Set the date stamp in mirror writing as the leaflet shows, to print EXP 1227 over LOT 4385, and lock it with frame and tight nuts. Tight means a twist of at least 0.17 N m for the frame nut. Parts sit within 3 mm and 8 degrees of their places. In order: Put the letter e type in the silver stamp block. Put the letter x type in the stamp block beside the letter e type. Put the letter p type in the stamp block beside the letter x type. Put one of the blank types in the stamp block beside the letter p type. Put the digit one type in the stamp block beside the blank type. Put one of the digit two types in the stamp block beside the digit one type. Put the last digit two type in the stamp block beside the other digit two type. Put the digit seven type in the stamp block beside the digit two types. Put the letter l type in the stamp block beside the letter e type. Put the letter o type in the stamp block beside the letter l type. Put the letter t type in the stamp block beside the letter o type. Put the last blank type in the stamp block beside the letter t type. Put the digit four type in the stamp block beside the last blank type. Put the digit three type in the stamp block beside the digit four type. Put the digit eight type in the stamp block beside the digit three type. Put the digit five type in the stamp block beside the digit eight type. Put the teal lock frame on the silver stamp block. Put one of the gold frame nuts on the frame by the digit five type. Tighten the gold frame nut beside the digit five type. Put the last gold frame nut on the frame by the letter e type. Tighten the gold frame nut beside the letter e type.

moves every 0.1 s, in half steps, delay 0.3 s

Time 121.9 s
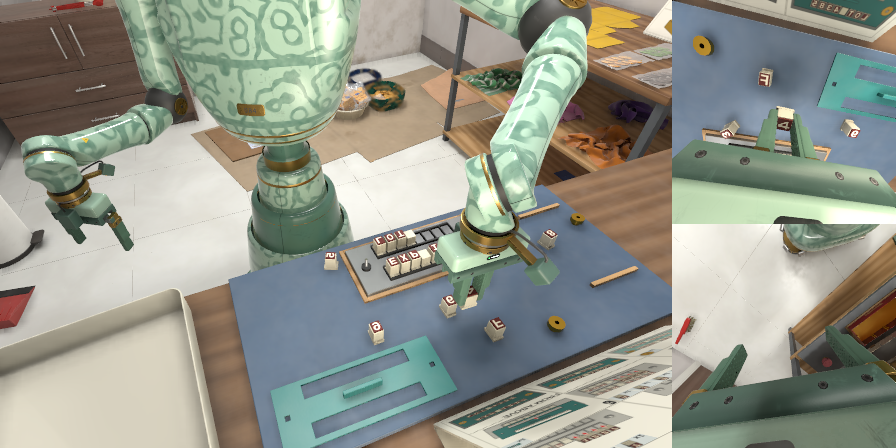C543 R365651399501600500598499478110e394603465 L541627344500600499403500476019e575550404

L481498591500588500500
L481500591501588502500
L481504589503586501500
L482508583502580499500
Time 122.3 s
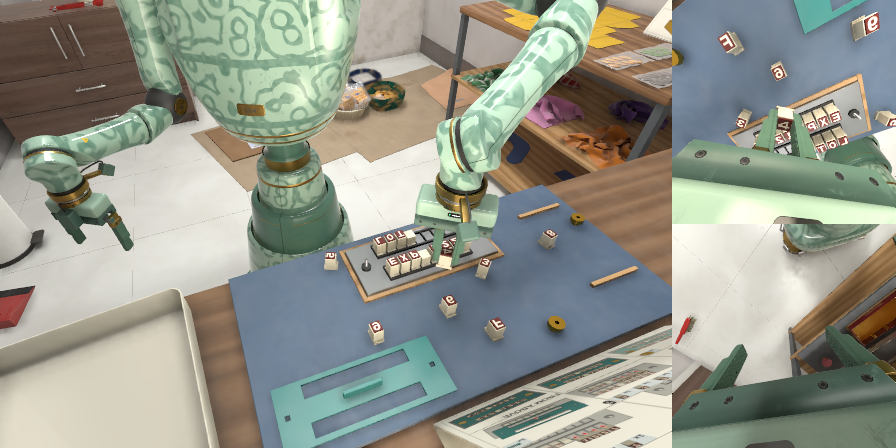C543 R365651399501600500598499478110e394603465 L537627363500600500408500540019e582543411

L488510562500560500500
L491510539500538500500
L497506520502518499500
hold
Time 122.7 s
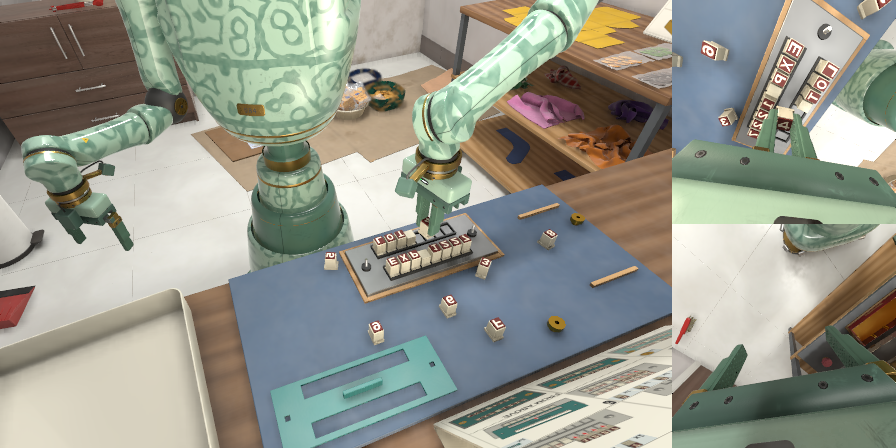C543 R365651399501600500598499478110e394603465 L533627382500600500449500586019e585539417

L500500500
hold
L500502500
L500508500
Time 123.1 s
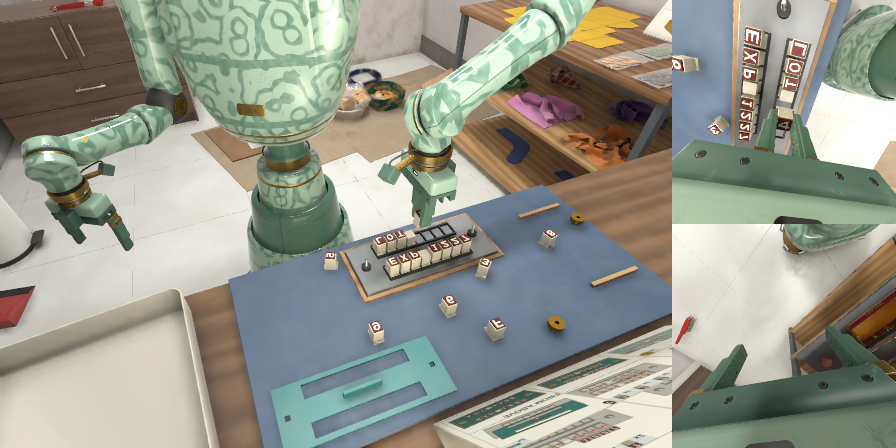C543 R365651399501600500598499478110e394603465 L532629387500600501465499594019e586539418

L500518500
L500528500
L500534500
L501528502
L499520503
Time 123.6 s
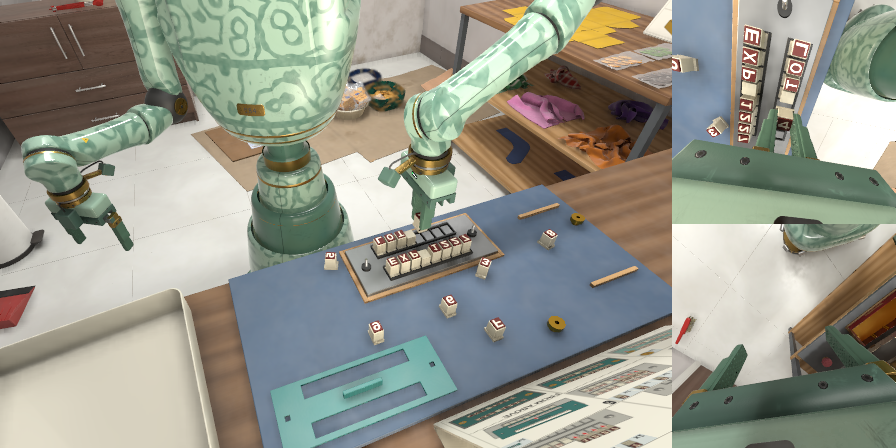C543 R365650399501600500598499478110e394603465 L532631387500600501465499594019e585540417

L500514500498500501500
L500510500
hold
hold
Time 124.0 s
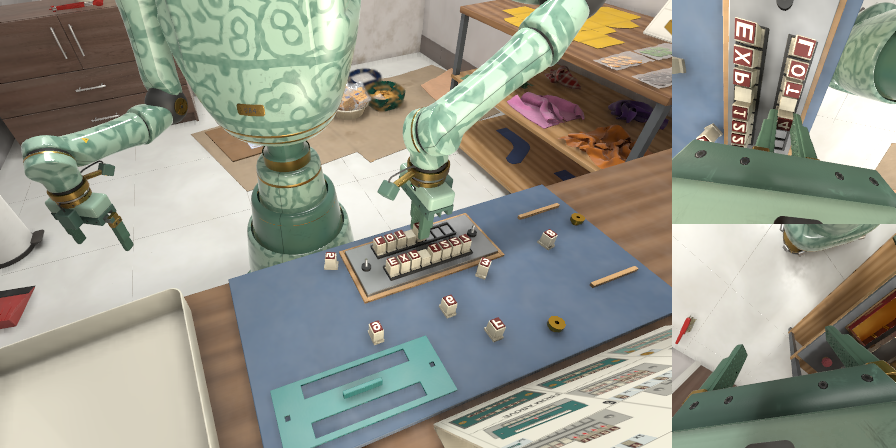C543 R365650399501600500598499478110e394603465 L532637387500600501465499594019e584543416

hold
L500500500500500500510
hold
hold
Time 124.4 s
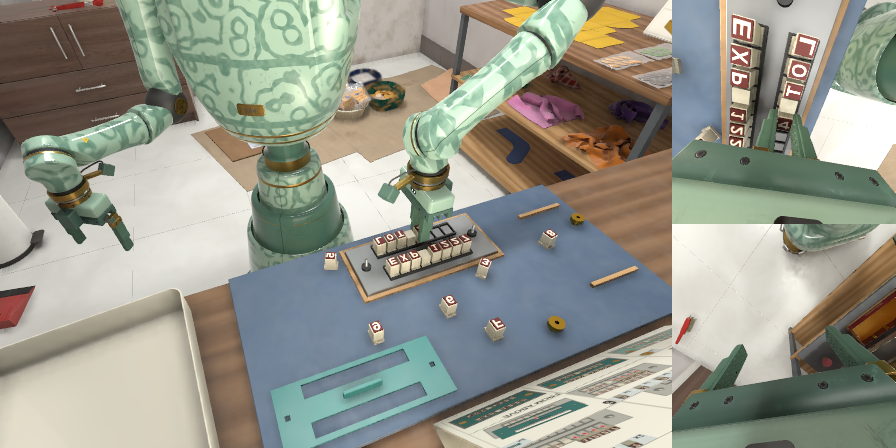C543 R365651399501600500598499478110e394603465 L532638387500600500465500594019e584544416

hold
L500492500
L500482500
L500472500
L501464502
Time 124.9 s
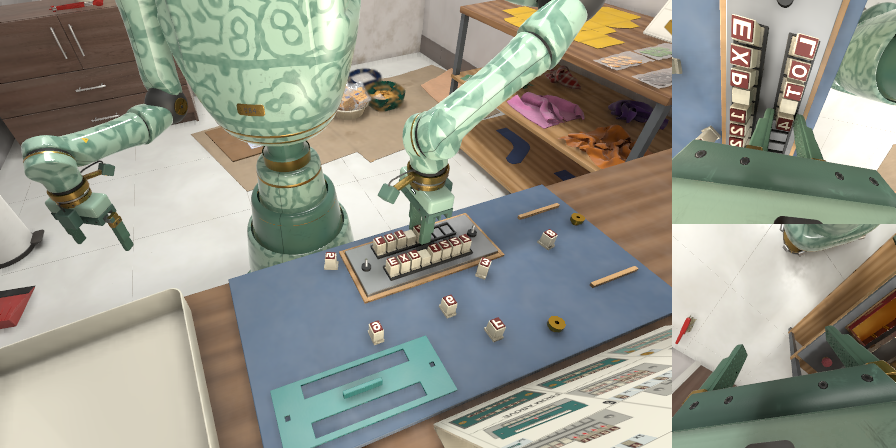C543 R365651399501600500598499478110e394603465 L532638387500600500465500594029e584544416

L507466495500506500503
L518474485500518500500
L542484468500540500500
L568492446502568499500
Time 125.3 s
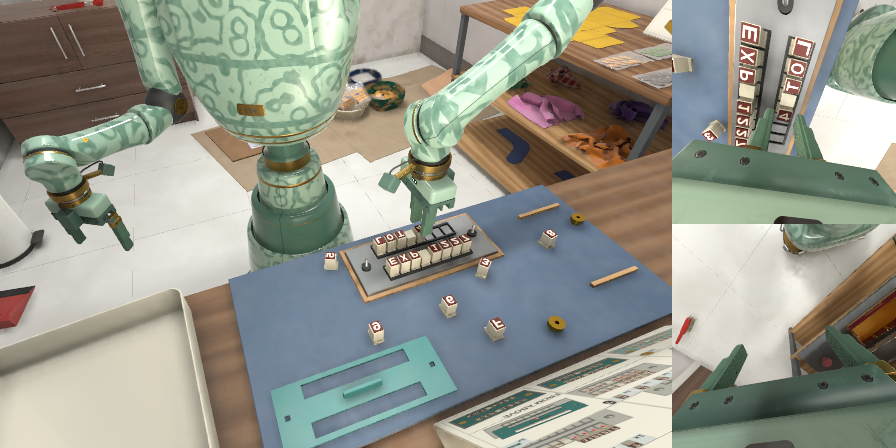C543 R365651399501600500598499478110e394603465 L532632387500600500465500594029e585541417

L584498432500586500500
L589506428500590500500
L576512439500578500500
L551516459500554500503
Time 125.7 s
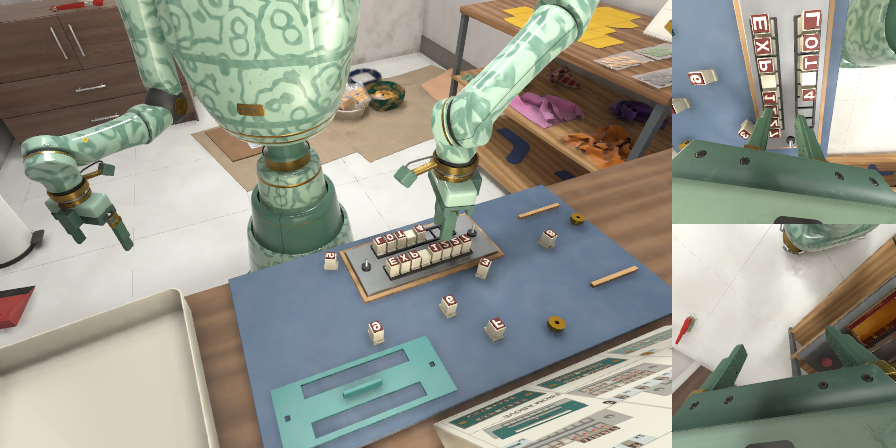C543 R365650399501600500598499478110e394603465 L543629378500600501502499600032e587536419

L528514477500530500500
L512508492500514500500
hold
hold
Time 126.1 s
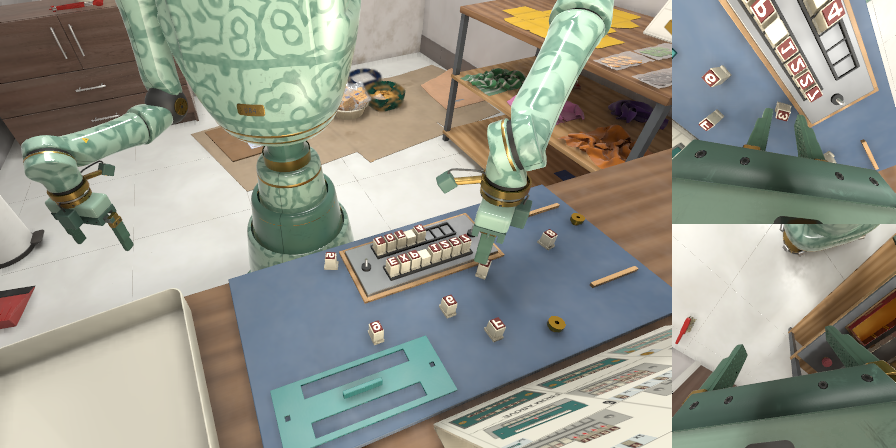C543 R365651399501600500598499478110e394603465 L557632367499600500548500588035e586536418

hold
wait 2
L503516501
L502532499
L500538500
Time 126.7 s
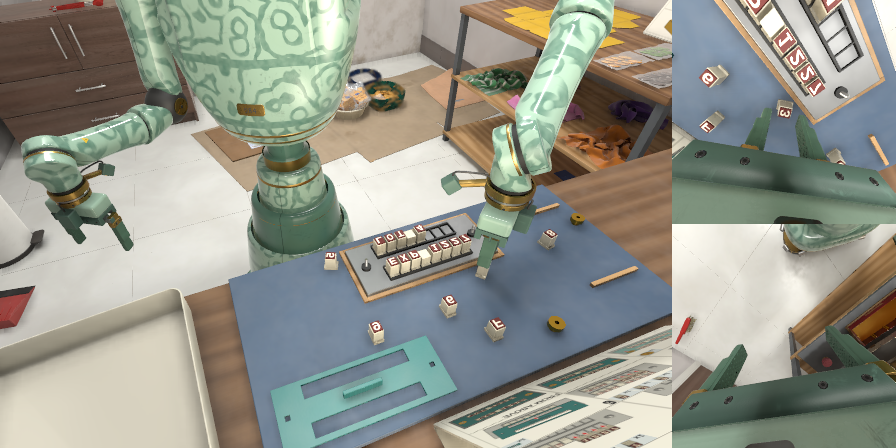C543 R365651399501600500598499478110e394603465 L557633366499600501551500586035e586537418

L500534500
L500520500
L501510502497500499477
hold
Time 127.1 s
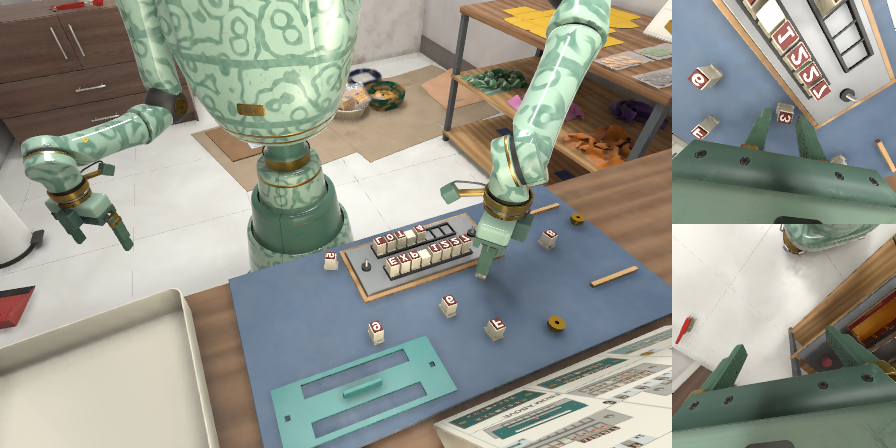C543 R365651399501600500598499478110e394603465 L558638366499600501551500586035e585540416

L500500500500500500500
hold
L498496501
L500486500500500500492
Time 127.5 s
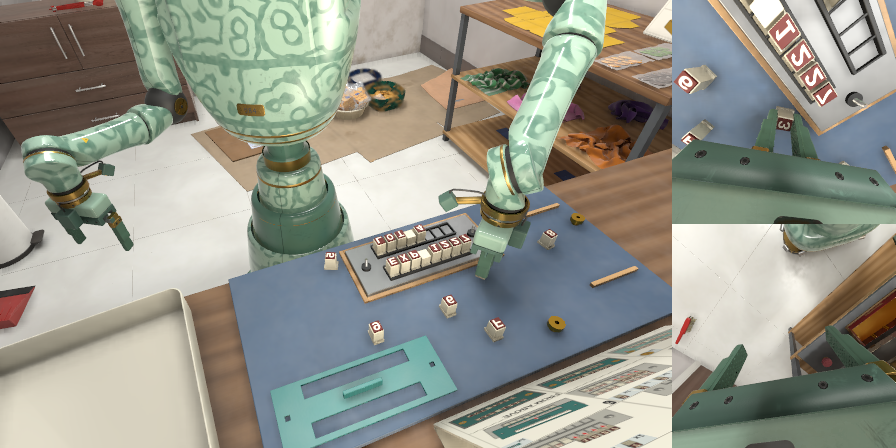C543 R365650399501600500598499478110e394603465 L558641366500600500551500586019e584542416

L500472500
L500458500
L499448503500496500500
L489456512500486500500
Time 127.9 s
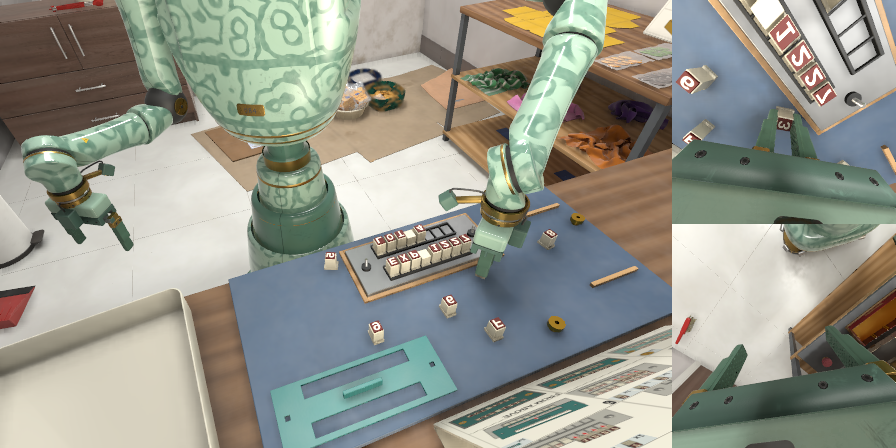C543 R365651399501600500598499478110e394603465 L558640366500600500551500586019e584541416

L477468525500472500500
L455476548500446500500
L437478569500422500500
L428486578501412502500
